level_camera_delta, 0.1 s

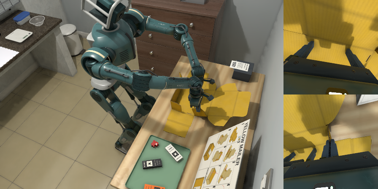R 239 1078 806, 18 98 -8, -41 0 -91, 3. L 264 1138 956, 9 99 -4, -42 1 -91, 105. Base. Camera 1153, -6 75 66, 100 8 0

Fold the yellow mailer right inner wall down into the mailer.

R477505511499499501501 L500514505503500493501 B500500500
